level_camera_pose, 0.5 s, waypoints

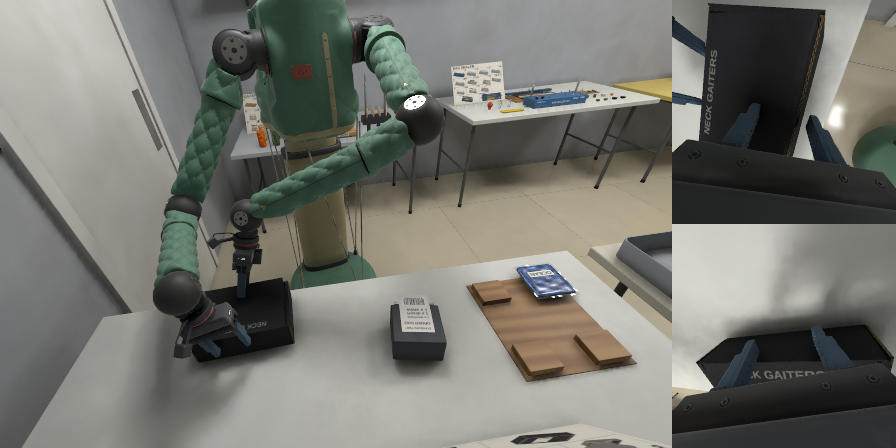R -308 643 427, 24 97 4, -96 24 -16, 70. L -312 616 591, -19 91 -38, -16 35 92, 61. Base. Camera 709, -5 58 82, 100 8 0
R423661357524597504404524484070 L422654398481591462484535592061 B500500500

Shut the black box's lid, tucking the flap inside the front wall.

L422659398480591463484534593061
